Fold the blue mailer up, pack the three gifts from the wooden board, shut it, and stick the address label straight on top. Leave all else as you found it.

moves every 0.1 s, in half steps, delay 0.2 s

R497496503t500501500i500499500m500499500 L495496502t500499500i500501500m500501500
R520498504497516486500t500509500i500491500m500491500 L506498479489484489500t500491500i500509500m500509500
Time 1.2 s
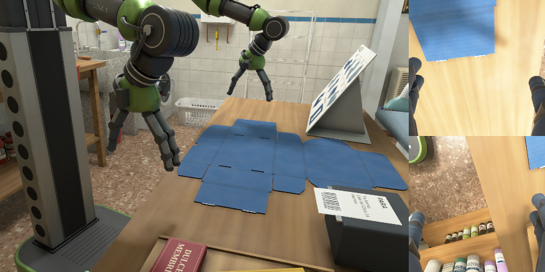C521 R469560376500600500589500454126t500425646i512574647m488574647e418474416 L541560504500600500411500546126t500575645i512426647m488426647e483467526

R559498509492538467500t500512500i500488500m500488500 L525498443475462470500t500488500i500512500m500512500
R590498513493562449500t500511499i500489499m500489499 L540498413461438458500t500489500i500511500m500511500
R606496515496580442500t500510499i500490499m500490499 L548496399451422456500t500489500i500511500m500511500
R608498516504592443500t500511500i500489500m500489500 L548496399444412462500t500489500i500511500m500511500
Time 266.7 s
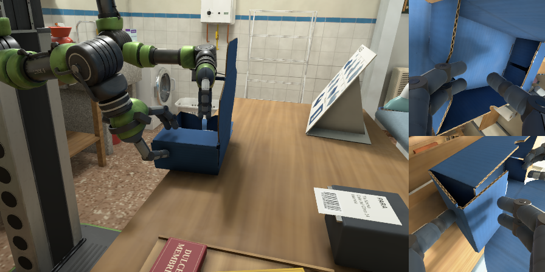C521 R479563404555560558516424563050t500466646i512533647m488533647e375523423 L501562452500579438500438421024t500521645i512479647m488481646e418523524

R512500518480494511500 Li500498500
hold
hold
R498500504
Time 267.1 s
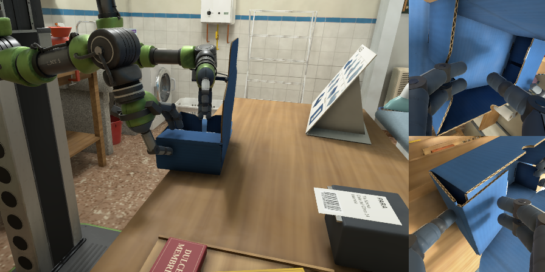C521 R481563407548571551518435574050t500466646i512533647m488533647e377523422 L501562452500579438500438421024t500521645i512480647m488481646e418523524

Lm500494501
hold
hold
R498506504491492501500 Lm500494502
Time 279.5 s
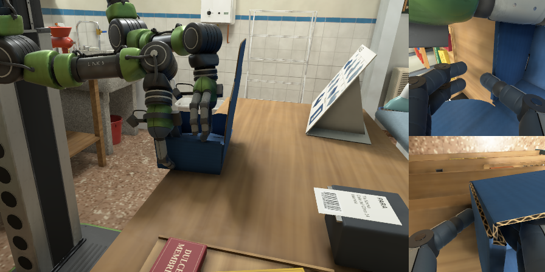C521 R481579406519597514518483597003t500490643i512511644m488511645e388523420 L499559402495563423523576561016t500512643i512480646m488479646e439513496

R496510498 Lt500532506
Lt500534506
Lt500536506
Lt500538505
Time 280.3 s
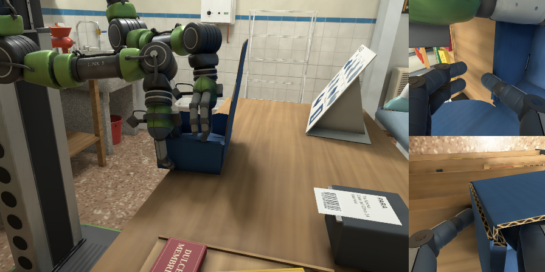C521 R481579406519597514518483597003t500490643i512511644m488511645e388523420 L499558401496563423524576561018t500514643i512480646m488479646e439513496

R498504499 L498528506
R498500499t500508497i500488494m500487493 L498526506
Rt500502499i500496498m500496498
R498500499t500499500i500501500m500501500 Lt500538504
Rt500499500i500501500m500501500
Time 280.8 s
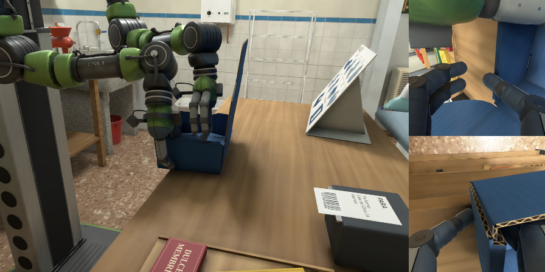C521 R481579406518597514518483597004t500490643i512511644m488511645e389523420 L499558401495563423523576561020t500516644i512480646m488479646e439513496

R498500499t500499500
hold
hold
hold
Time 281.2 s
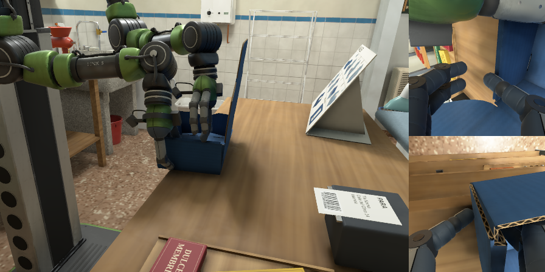C521 R481579406518597514518483597008t500488643i512513644m488514645e388523420 L499558401495563423523576561020t500517644i512480646m488479646e439513496

hold
Rm500499499
R504502500
hold
Ri500498499
Rm500498500
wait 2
Rm500498499 L498518504
L497510501
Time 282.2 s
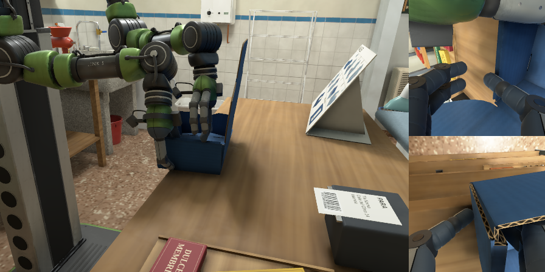C521 R481579406518597514518483597008t500488643i512513644m488513645e389523420 L499558401495563423523576561020t500517644i512480646m488479646e439513496

Rt500501499 L497508501
hold
hold
Ri500498499
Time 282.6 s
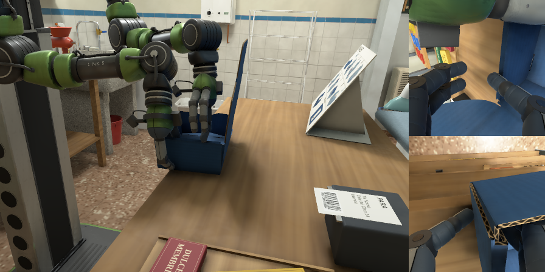C521 R481579406518597514518482597008t500488643i512513644m488513645e389523420 L499556400495563423523576561026t500523646i512480646m488479646e439512495

Lt500529502
Rt500501500 Lt500528502
L500512506t500527502
L498506504t500526502
L498504504t500525502
Lt500523501
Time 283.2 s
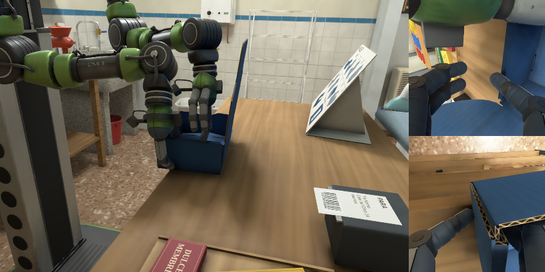C521 R481580406518597514518482597007t500489643i512513644m488513645e389523420 L499556400495563423523576561029t500525647i512480646m488479646e439512495

L500510506t500519501
Ri500497499 Lt500517501
Rt500500501m500497499 Lt500515501
L500510506t500513501
L497502501t500512501
L497492497t500510501
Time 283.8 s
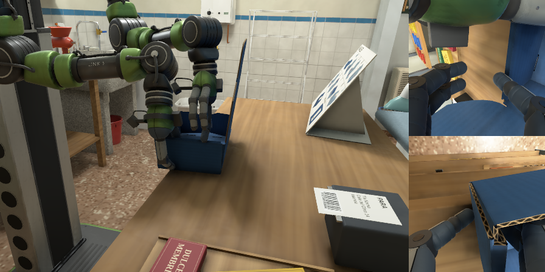C521 R482579406518597514518482597008t500488643i512513644m488513645e389523420 L499555400495563423523576561033t500529647i512480646m488479646e439512495

L496478494t500508500
Rt500500499 L497468497t500504500
Ri500498500 L501462513t500499499
Rt500501499 L503462529t500488498
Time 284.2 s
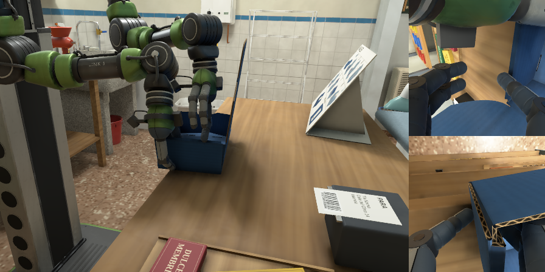C521 R482580406518597514518482597007t500488644i512512643m488513645e388523420 L499553399495564423522576562039t500536648i512480646m488479646e439512494

L503474529t500487498
Ri500499500m500498500 Lt500489498
Rt500502499
hold
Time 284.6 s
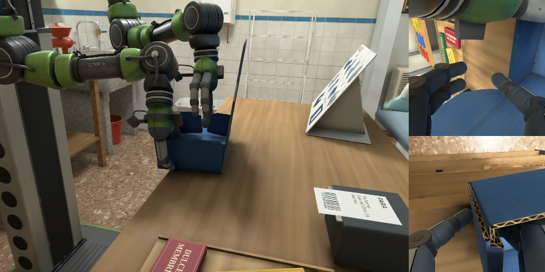C521 R482580405518597514518482597007t500487643i512511644m488512644e388523420 L499547402495564423523576561029t500525646i512480646m488479646e439513496

Rm500499500 Lt500499500
Rt500502499i500500499 L497502501498502499500
L497512497498512495500
Rt500503499 L497524492498522488500
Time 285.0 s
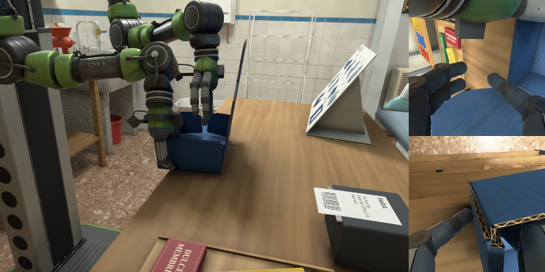C521 R482580405518597514518482597007t500488643i512512644m488512645e388523420 L499547402495564423523576561025t500521645i512480646m488479646e439513496

L496532488500528485500
Ri500500501m500499499 L495534487498528484500
L495532491498520488500
L497528497
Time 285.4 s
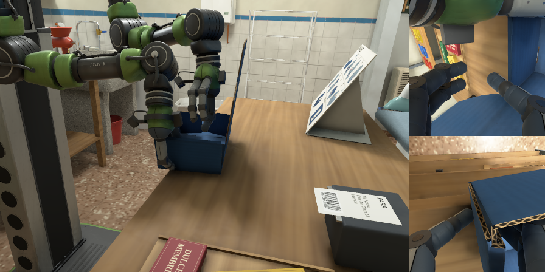C521 R482580405518597514518482597007t500488643i512512643m488513645e388523420 L499552401489564424535574557025t500521645i512480646m488479646e439512496

L497522501
Rt500502500 L498518504500500500500
hold
Ri500500499 L498504504
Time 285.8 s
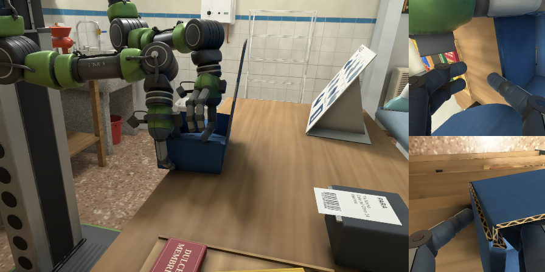C521 R482580405518597514518482597007t500489643i512513644m488513645e388523420 L499557400486564424542573554025t500521645i512480646m488479646e439512495

hold
Lt500502501
hold
L498498504t500503501
L498480506
L498460514t500504501
Rt500501499i500499500 L497446555t500502500
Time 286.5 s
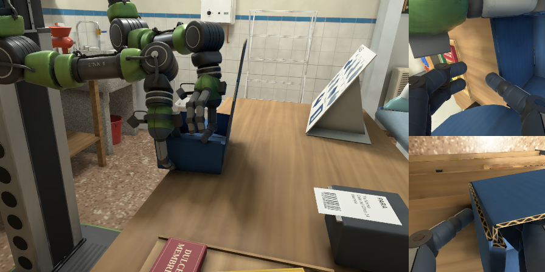C521 R482580405518597514518482597007t500489643i512513644m488513645e388523420 L499557400486564424542573554023t500519645i512480646m488479646e439512495

L495446602501502498500t500499500
L495458638506516481500
L496470654511534463500
L499484657516548450500
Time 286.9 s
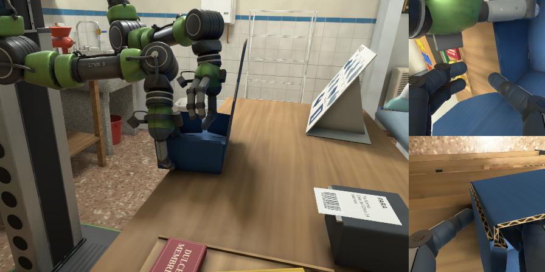C521 R482580405518597514518482597007t500489643i512513644m488513645e388523420 L499550408487564424542573554026t500522646i512480646m488479646e437515500

Ri500499500 L499492657519554447500
L501498656519556447500
L504504655520558450500
L509516653520560452500
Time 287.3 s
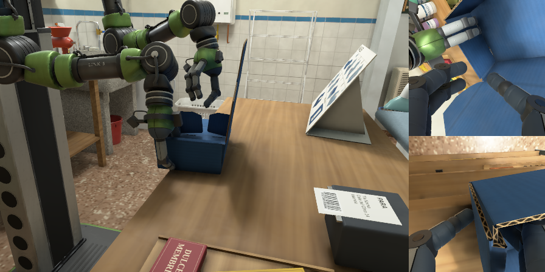C521 R482580406518597514518482597008t500488643i512513644m488513645e388523420 L499546435487573433570555545025t500521646i512480646m488479646e427520514

Rm500497499 L514532646521564454500
L516564625520564456500
Ri500499500 L515594595521564459500
Rm500498500 L509624547519558464500
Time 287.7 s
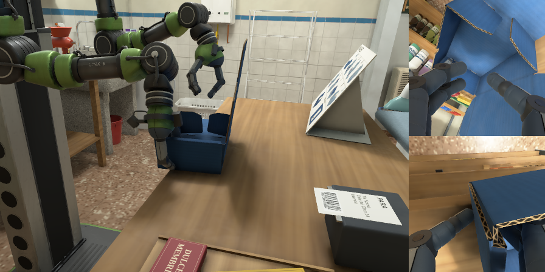C521 R482580406518597514518482597007t500488643i512513644m488513645e388523420 L500549463488584447595526519025t500521646i512480646m488479646e416523524

Ri500499500 L502632505518550473500
L496598488511532483500
hold
Rm500498499
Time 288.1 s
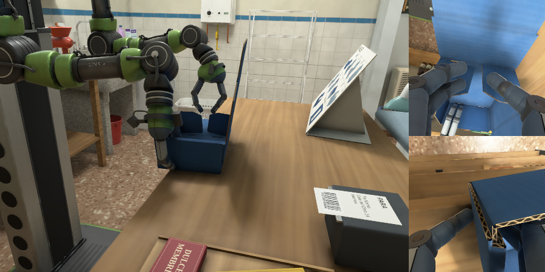C521 R482580406518597514518483597007t500488643i512513644m488513645e388523420 L503568474490591461599504485025t500521646i512480646m488479646e410523527

hold
hold
hold
Ri500499499 L498500499
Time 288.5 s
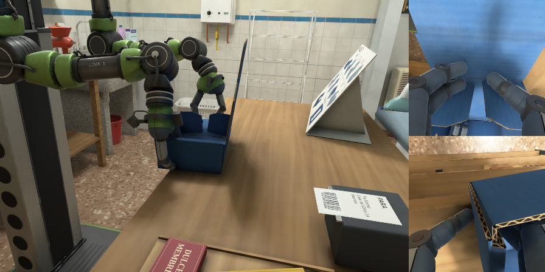C521 R482580406518597514518483597007t500488643i512512644m488513645e388523420 L503574473491593464598501478025t500521646i512480646m488479646e409523527

Lt500505501i500496501m500496501
Lt500525504i500475504m500476504
Lt500553498i500451501m500452501
Lt500568484i500437489m500437489
Lt500551482i500448483m500447483
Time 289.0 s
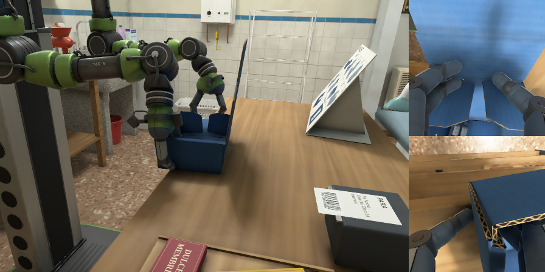C521 R482580406518597514518483597007t500488643i512512644m488513645e388523420 L503575473491593464598501478053t500536649i512466650m488466650e409523527

Lt500533482i500464481m500463481
Lt500515489i500480486m500480486
Li500490492
hold
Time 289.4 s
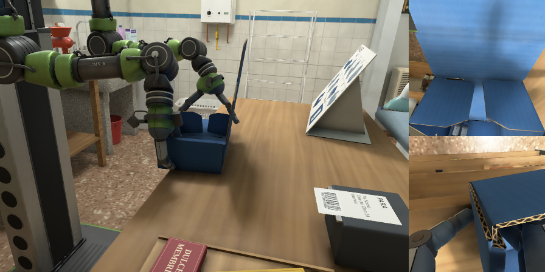C521 R482580406518597514518483597007t500488643i512512644m488513645e388523420 L503575473491593464598501478126t500599630i512404634m488403634e409523527

Ri500499500 L496500490492500503500m500499499
L492502471478502511500
L492506456467500517500
Rm500499499 L491506453465500518500
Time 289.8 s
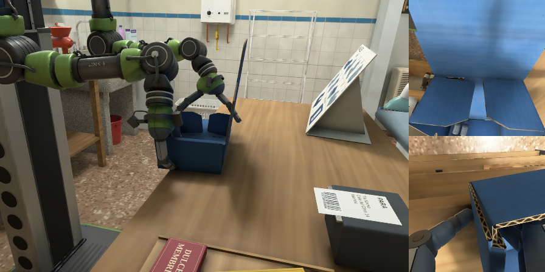C521 R482580406518597514518483597007t500488643i512512644m488513645e388523420 L502575472489592461598502478126t500602627i512398629m488398629e409523527

L492504460472498517500
L494502472481498510500
L494500483
hold
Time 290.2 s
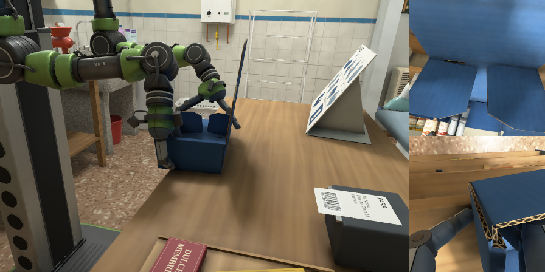C521 R482580406518597514518483597007t500488643i512512644m488513645e388523420 L501576463480581445597508477126t500602627i512398629m488398629e412523526

L497500497
hold
Lt500491507i500510506m500510506
Lt500487509i500513508m500513508
Rm500498500 Lt500488508i500513508m500513508
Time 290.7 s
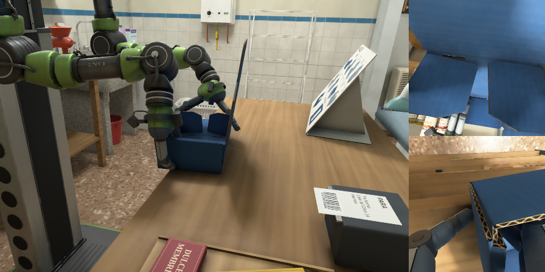C521 R482580406518597514518483597007t500488643i512512644m488513645e388523420 L500576462480580443597509478126t500602627i512398629m488398629e413523526

Lt500499501i500512508m500511508
Rt500502500 L497498501t500503498i500499499m500499499
Ri500500499 Lt500499501i500499499m500501500
Ri500501500 Lt500493504i500501499m500502500
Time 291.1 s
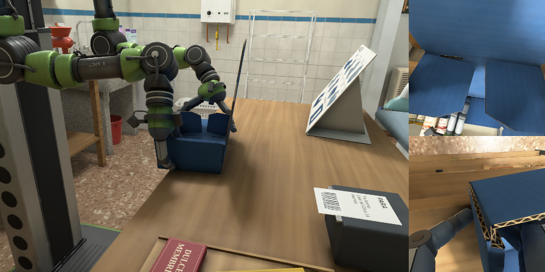C521 R482580406518597514518483597007t500488643i512512644m488513645e388523420 L501576462480580443597508478126t500593634i512412638m488410636e413523526

Li500503501m500505502
Rt500502499 Lt500489506i500508505m500511506
Ri500499500 Lm500512507
Ri500498500
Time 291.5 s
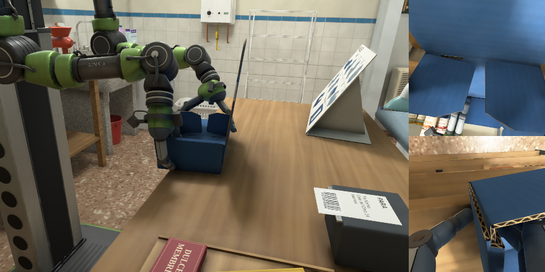C521 R482580405518597514518483597008t500488644i512513644m488513645e388523420 L501576462480580443597508478126t500591635i512414638m488410636e413523526

Li500503502
Li500503502m500511506
Rm500499499 Lt500493504
Rt500503499i500499500 Lt500487506i500507502m500516507
